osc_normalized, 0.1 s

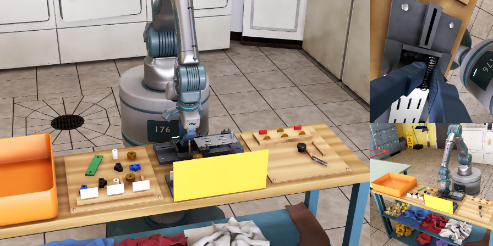R 432 34 835, -27 -4 -96, -95 -14 27, 11. Base. Camera 1927 -116 1725, -87 9 -48, 10 99 0

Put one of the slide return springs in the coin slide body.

[0.000, -0.002, -0.011, 0.000, 0.000, 0.000, 0.80, 0.000, 0.000, 0.000]
